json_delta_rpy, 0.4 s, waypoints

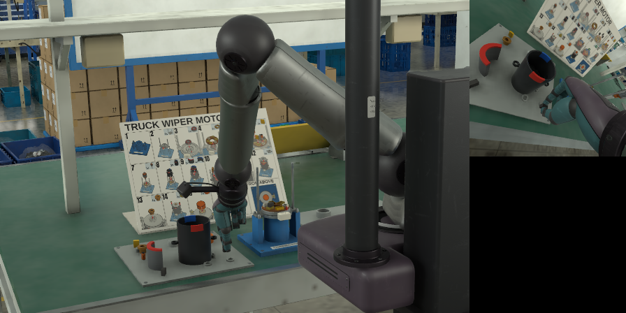R 474 182 49, 1 -7 -100, 98 -21 2, 0, tips 15 36 124, 16 54 126, 7 45 63, -10 43 56, -22 42 51. Base. Camera -1074 771 662, 90 -36 -24, -38 -93 -3

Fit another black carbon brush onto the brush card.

{"arm": {"position": {"x": 8.0, "y": -15.4, "z": 63.0}, "rotation": {"roll": -0.1, "pitch": 0.1, "yaw": 3.4}, "thumb": {"thumb_x": 1.7, "thumb_y": 11.2, "thumb_z": -2.9}, "index": {"index_x": 1.9, "index_y": -11.5, "index_z": -4.4}, "middle": {"middle_x": 0.0, "middle_y": 0.0, "middle_z": -0.2}, "ring": {"ring_x": -0.1, "ring_y": 0.5, "ring_z": -0.2}, "little": {"little_x": 0.3, "little_y": 0.1, "little_z": -0.2}}, "base": {"forward": 0.1, "left": -0.2, "turn_left": 0.0}}
